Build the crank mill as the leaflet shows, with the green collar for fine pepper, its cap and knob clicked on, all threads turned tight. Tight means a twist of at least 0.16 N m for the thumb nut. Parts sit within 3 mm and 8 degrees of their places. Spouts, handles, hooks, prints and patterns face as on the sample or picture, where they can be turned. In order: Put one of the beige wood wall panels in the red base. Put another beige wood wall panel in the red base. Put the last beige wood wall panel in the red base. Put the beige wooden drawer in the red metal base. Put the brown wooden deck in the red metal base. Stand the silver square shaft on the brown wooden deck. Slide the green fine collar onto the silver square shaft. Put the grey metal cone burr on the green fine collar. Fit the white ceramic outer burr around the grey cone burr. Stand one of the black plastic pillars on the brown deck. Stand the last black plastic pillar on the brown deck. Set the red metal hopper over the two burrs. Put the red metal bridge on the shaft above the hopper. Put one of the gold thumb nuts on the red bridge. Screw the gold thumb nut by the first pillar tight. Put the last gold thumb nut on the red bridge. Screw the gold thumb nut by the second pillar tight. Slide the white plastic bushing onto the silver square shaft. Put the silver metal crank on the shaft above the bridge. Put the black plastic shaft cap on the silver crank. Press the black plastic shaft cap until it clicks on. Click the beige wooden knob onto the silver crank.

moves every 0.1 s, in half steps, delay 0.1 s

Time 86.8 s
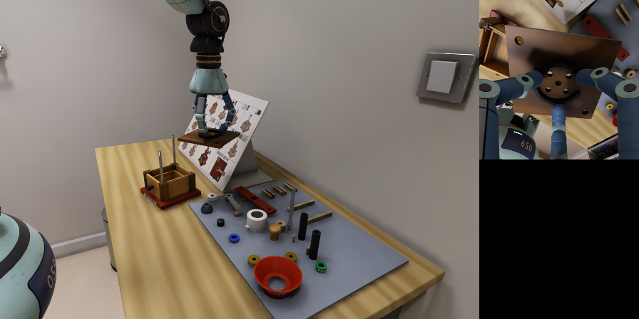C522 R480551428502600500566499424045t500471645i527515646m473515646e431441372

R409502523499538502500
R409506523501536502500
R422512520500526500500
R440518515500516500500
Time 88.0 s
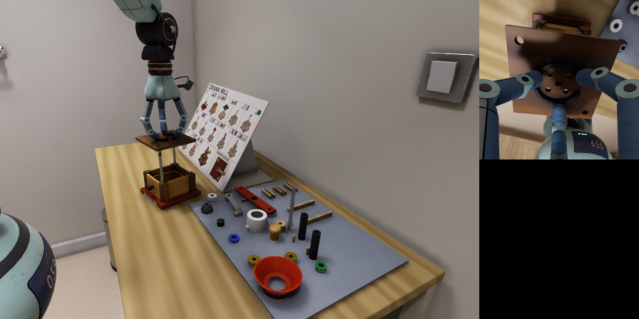C522 R451556435501600500535499406045t500471645i527515646m473515646e420438375

R502504499501502498500
R502504499
R500504500500500500500
hold
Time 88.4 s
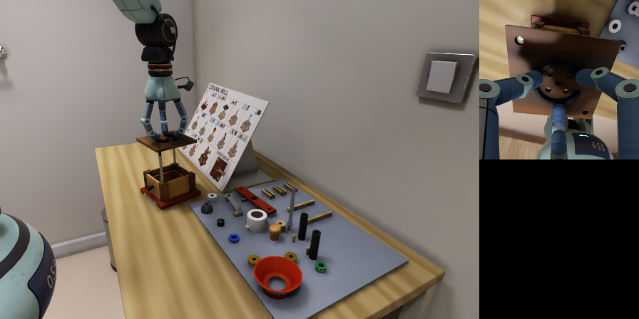C522 R451557435502600500534500406045t500471645i527515646m473515646e420438375

R501504502
hold
R500504500
R500506500
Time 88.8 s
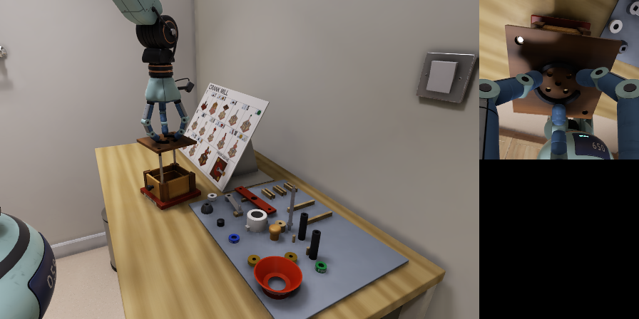C522 R452558435502600500534500406045t500471645i527515646m473515646e421439376

R500510500
R500510500
R499508498
hold
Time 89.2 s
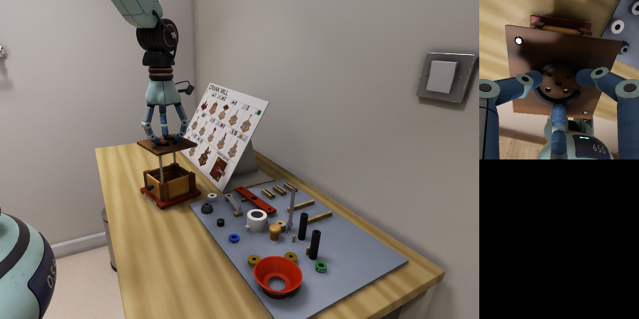C522 R451560435502600500534499406045t500471645i527515646m473515646e421439377

R500500500
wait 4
R501502502
R501504502
hold
R500502500
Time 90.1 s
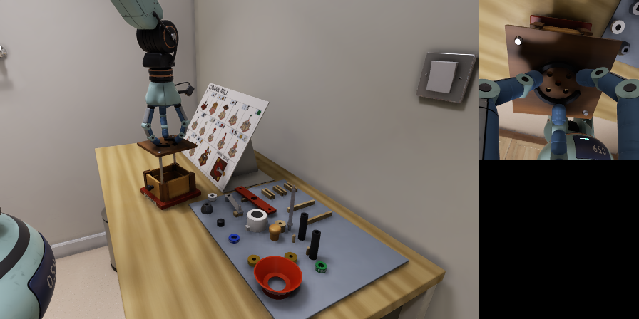C522 R452560435502600500534500406045t500471645i527515646m473515646e421440377

hold
R500502500
R500504500
hold
hold
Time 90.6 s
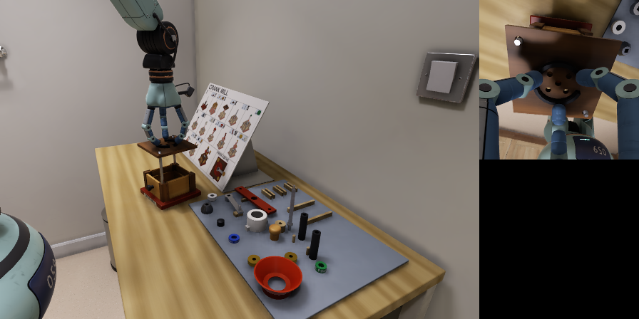C522 R452561435502600500534500406045t500471645i527515646m473515646e422440378

hold
R500516500
R502534499
R502550499
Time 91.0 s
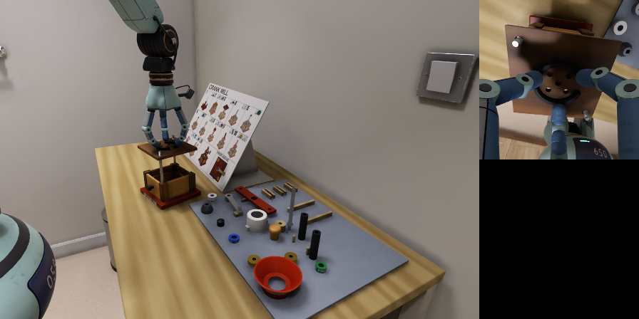C522 R452564435502600500534500406045t500471645i527515646m473515646e422440378

R500558500
R500558500
R500548500
R500534500
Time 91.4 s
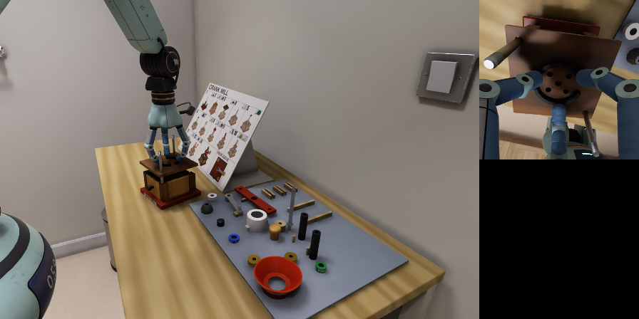C522 R452575435501600500534499406045t500471645i527515646m473516646e425445384

R500522500
hold
hold
hold
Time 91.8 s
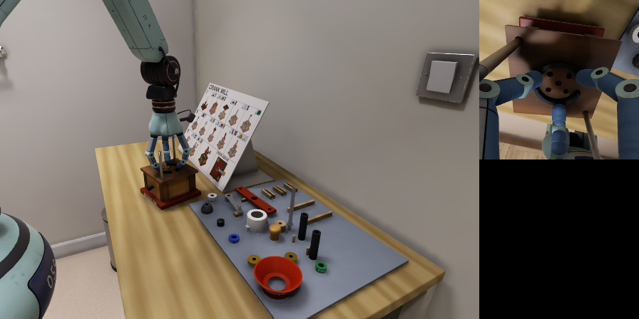C522 R452579435501600500534500406045t500471645i527515646m473516646e427448387

R500500500t500523490i469483482m531482483
Rt500509496i484491493m516491493
Rt500492501i503502500m497502500
Rt500486502i511507501m490506501
Rt500485502i512508501m488508501
Rt500491501m491506501
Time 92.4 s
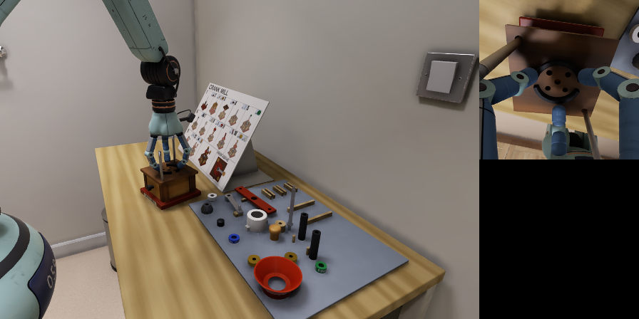C522 R452579435501600500534500406058t500462647i531518646m468518646e427448387

Rt500498500i503502500m497502500
hold
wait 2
R500492500
R500484500
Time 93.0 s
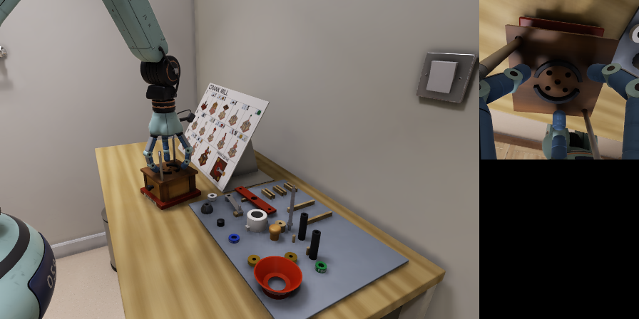C522 R452579435502600500534500406071t500457647i537522647m463522647e427448387

R499482498
R500484500
hold
hold
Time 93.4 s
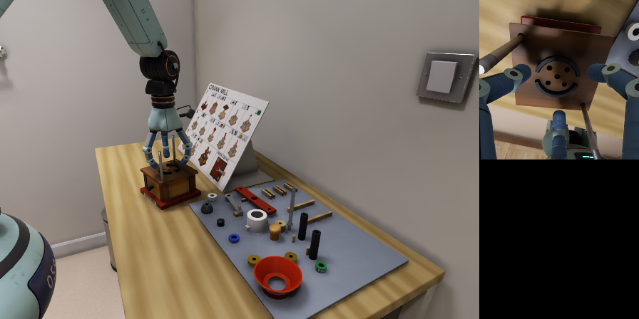C522 R452576435502600500534500406071t500457647i537522647m463522647e426446385

hold
R499484498t500512500i490494500m510494500
R499466498
R500444500t500513500i489494500m510494500
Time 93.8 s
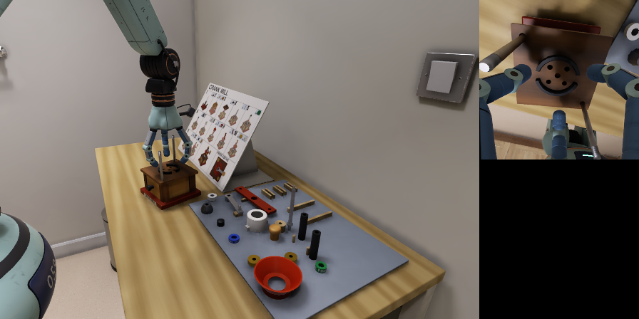C522 R452574435502600500534500406066t500459647i536521647m464521647e425445384

R504428499500498500500t500513500i489494500m511494500
R525426487500496500500t500512500i489494500m510494500
R551438473500492500500t500506500i491495500m510494500
R573460463500490500500t500504500i495497500m505497500
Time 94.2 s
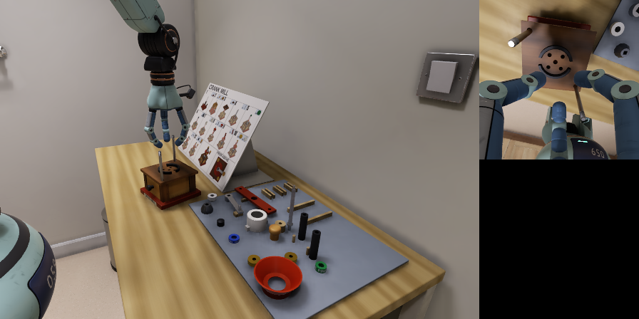C522 R454560434502600500535500406034t500477647i522513647m477513647e422439376

R587480455499488502500t500503499i498498499m502499499
R591494454499486502500t500508497i493496496m507496496
R591500454500486500500t500501500i499499500m501499500
R592504451499486498500
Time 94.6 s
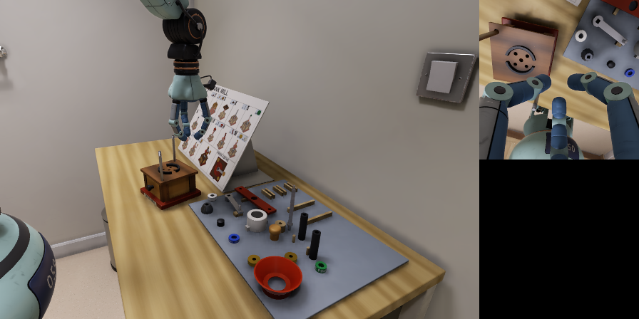C522 R471555425500600500544500410021t500482646i516509646m484510646e428439371

R592508451499486498500
R591508454500484500500
R591510454500484500500
R591512454499486498500
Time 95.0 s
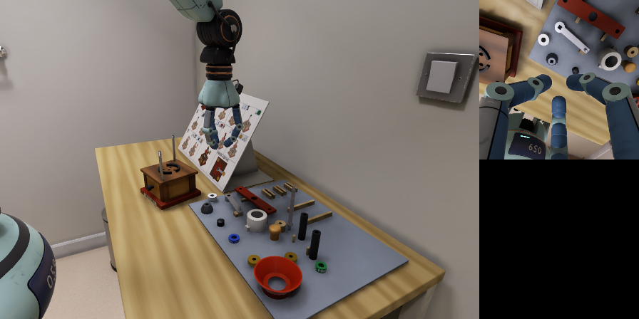C522 R491556414500600501553500415021t500482647i516509647m484509647e437442368

R591512454499486498500
R591514454500486500500
R589516454500486500500
R585518455499486498500
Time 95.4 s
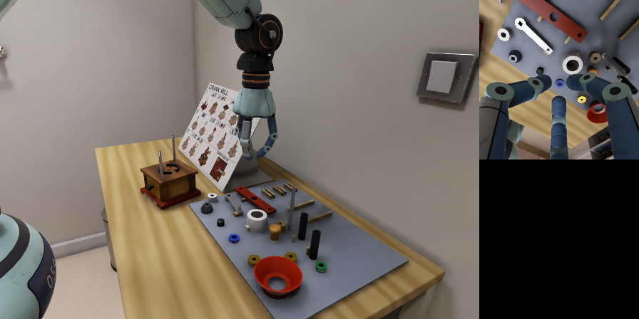C522 R511559404500600501562501422021t500482647i516509647m484509647e448449366

R580520459499488498500
R565522465500490500500
R551524473500494500500
R531522485
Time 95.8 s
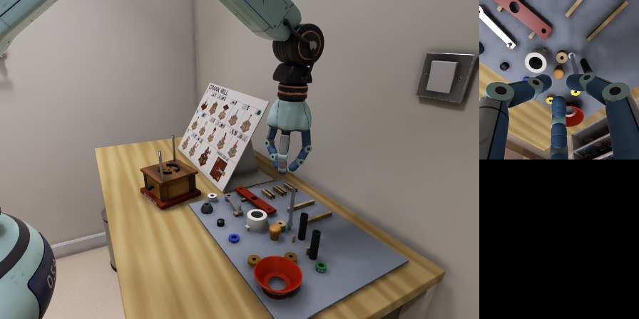C522 R528563395499600500569501428021t500482647i516509647m484509647e459457364

R515518494499498498500
hold
hold
R500500500
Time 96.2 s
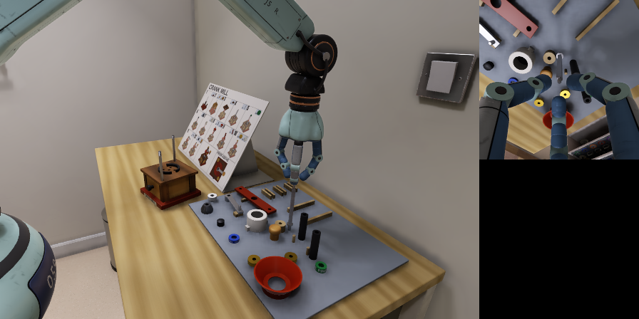C522 R533567393500600500571500429021t500482647i516509647m484509647e463461363

hold
R500502500
R499514498
R499526498500502500500
R499536498
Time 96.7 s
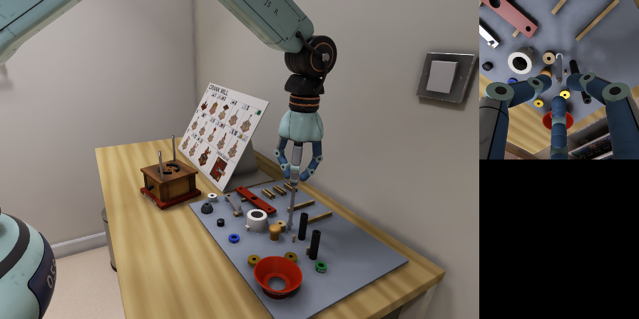C522 R533568393500600500570500429021t500482647i516509647m484509647e463461364

R499538498
R500532500
R500524500
R500512500
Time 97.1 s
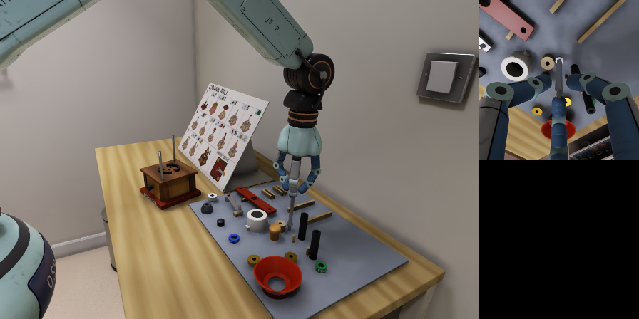C522 R533575392500600500570500428021t500482647i516509647m484509647e465465364

hold
hold
Rt500506500i495498500m504498500
hold
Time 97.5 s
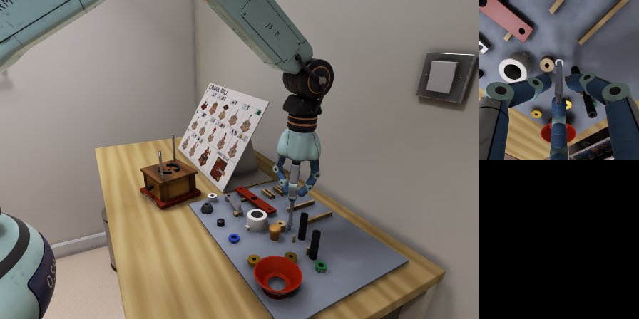C522 R533577392500600500570500428021t500482647i516509647m484509647e466465365

Rt500506500i495497500m505498500
Rt500506500i495497500m505497500
Rt500506500i495497500m505497500
Rt500506500i495497500m505497500
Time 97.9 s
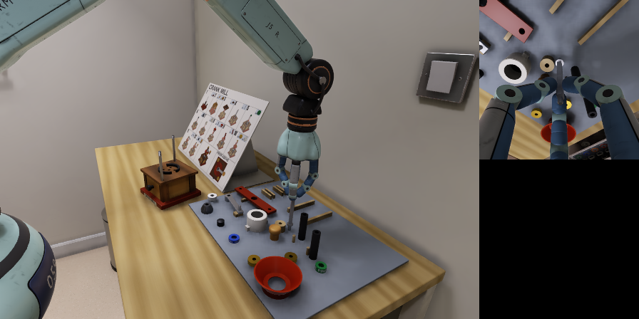C522 R533577392500600500570500428008t500489647i510506647m489507647e465465365

Rt500503498i496498498m503498498
Rt500506496i492495495m508495495
Rt500509494i489493492m512493492
hold
Rm511493493
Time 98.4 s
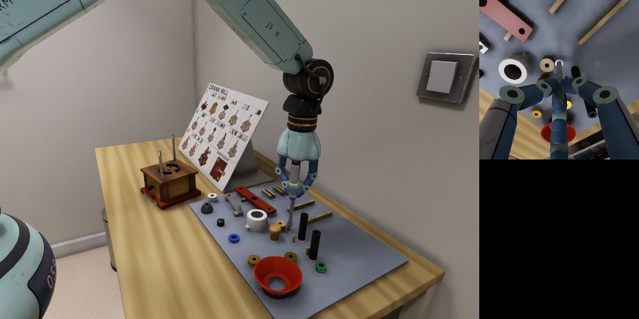C522 R533577392500600500570500428005t500491647i509505647m490506647e465465365

hold
hold
R500484500
R496466501
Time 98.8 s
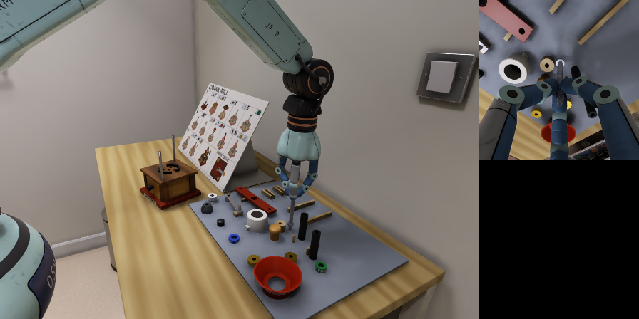C522 R533577392500600500570500428004t500491647i509505646m491506646e465465365

R478450512500502500500
R455444523
R433448535498502501500
R419456543
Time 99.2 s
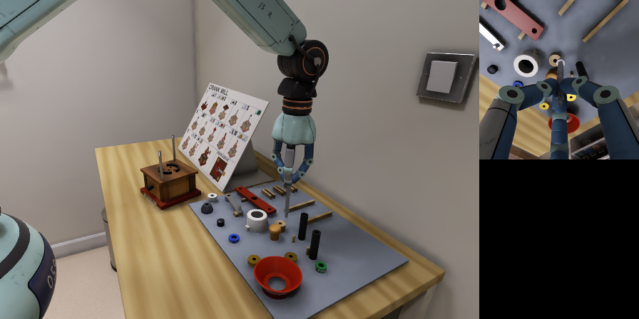C522 R528567395500600500569500428004t500491647i508505646m491506646e460459364

R412464549501502502500
R408470551501504502500
R408474549m509492493
R408476549501502502500
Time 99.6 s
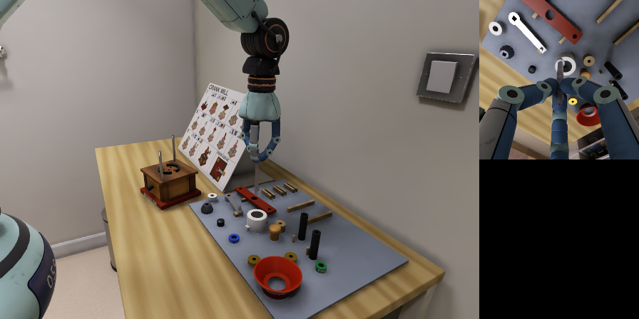C522 R509559405500600500568500426004t500491647i509505646m491506646e447448367

R408480549499504502500
R408482551
R408484551501502502500
R408484549501502502500
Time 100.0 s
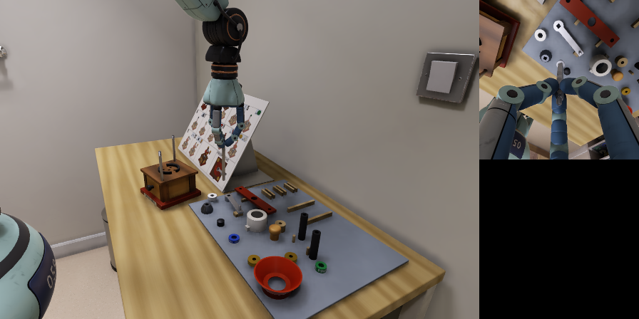C522 R489554416500600499566500425004t500491647i508505646m490506646e436442369

R408486549501504502500
R408490551
R410498548500502500500
R415502546500502500500
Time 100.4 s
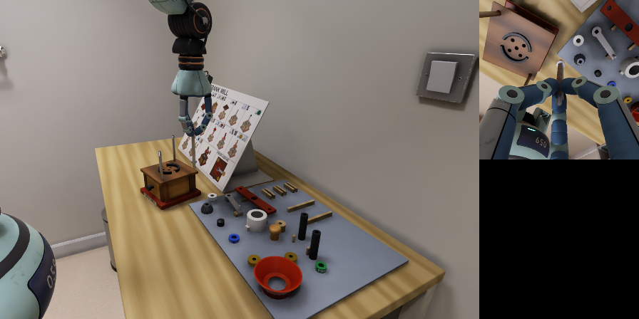C522 R469552427499600500565500424004t500491647i508505646m490506646e426438371

R430512538501502502500
R447520527501502502500
R471524516
R488522508
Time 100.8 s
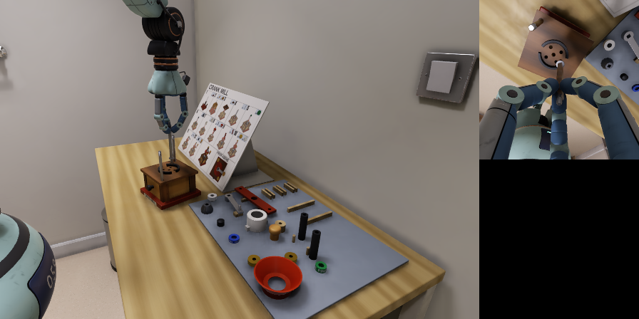C522 R453554435500600499563500423004t500491647i508505646m490506646e421438375

R496512501
hold
R500500500
hold
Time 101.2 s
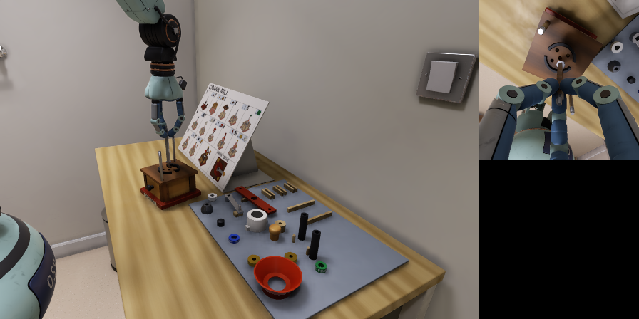C522 R451557436499600500563500423004t500491647i508505646m490506646e421439376

hold
R502504499504500501500
R501508498507498502500
R501510498
R500510500502500501500
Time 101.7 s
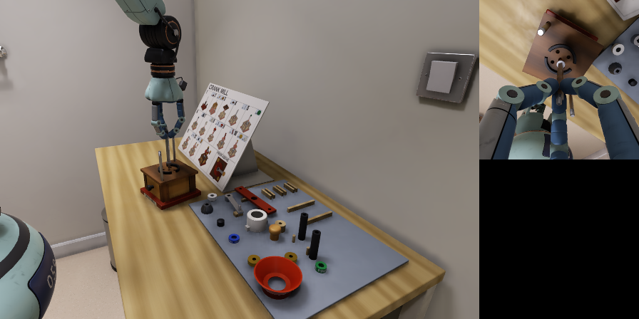C522 R452558436499600502564503423004t500491647i508505646m490506646e422439376

R498510501
R500508500i491495495m509492495
R500508500
R500510500
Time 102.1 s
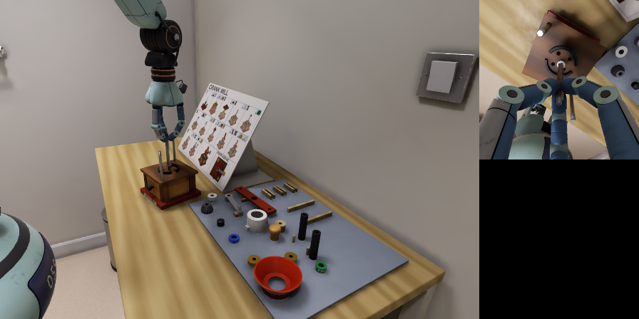C522 R452560436498600503564504423004t500491647i508505646m490506646e422439376

R500510500
R500508500
R500508500
R500508500
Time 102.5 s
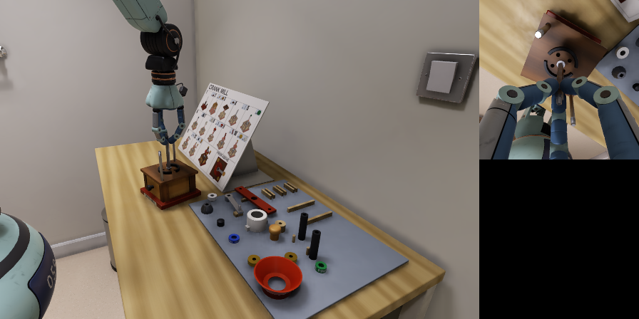C522 R452562436498600503564504423004t500491647i508505646m490506646e423440377

R500506500
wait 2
R500500500t500505497i495496497m505496497
Rt500501500i499500500m501500500
Rt500498500i502501500m498501500
Rt500496500i503502500m496502500
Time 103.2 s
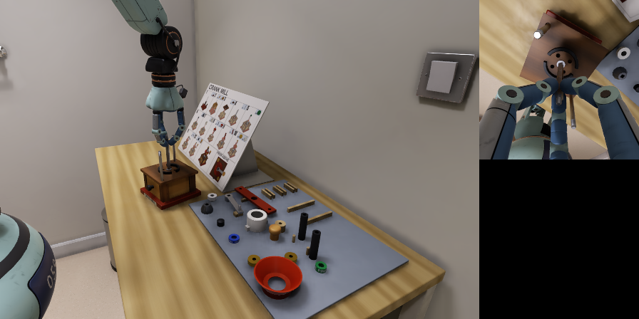C522 R452563436498600503564504423005t500490647i509505646m490506647e423441378

R500500500t500491499i507504499m493504499
Ri507504500m493504500
Rt500495500i505503500m497502500
R500496500t500494500i506503500m496502500
